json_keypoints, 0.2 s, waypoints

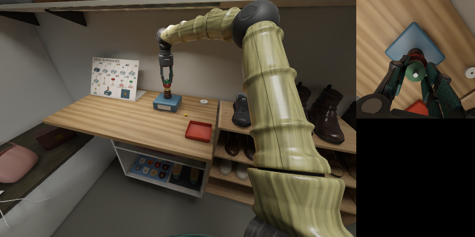R 909 -352 201, 0 0 -100, -23 -97 0, 35. Head -27 36. Camera 128 -40 503, 72 -36 -59, -45 -89 0
{"arm": {"points": [909.6, -351.2, 321.1, 915.6, -325.1, 200.9, 902.9, -378.2, 201.2]}, "head": [-0.465, 0.629]}

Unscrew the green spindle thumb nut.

{"arm": {"points": [910.4, -350.6, 320.6, 915.3, -329.3, 200.5, 904.8, -372.7, 200.6]}}
